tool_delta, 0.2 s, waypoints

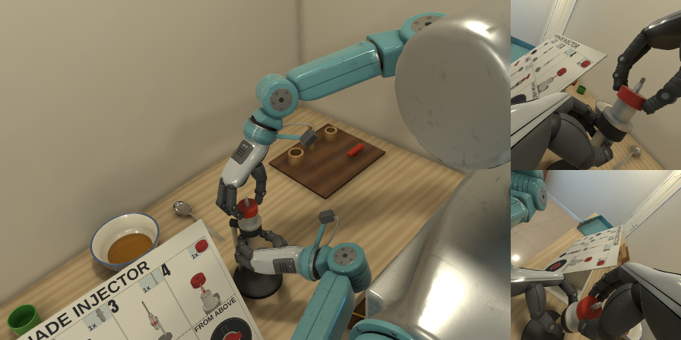R -76 623 629, 2 100 -1, -81 1 -58, 34, tips 15 22 124, 24 71 125, 6 71 125. L -74 714 622, -41 33 85, 90 1 44, 25, tips 15 -25 125, 24 -65 126, 6 -65 125. Base. Camera 857, -6 65 76, 100 10 0

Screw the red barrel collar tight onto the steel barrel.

R500500500498500535485t501511498i499495499m500494498 L500500500500500500485t501486497i498510498m500506498 B500500500
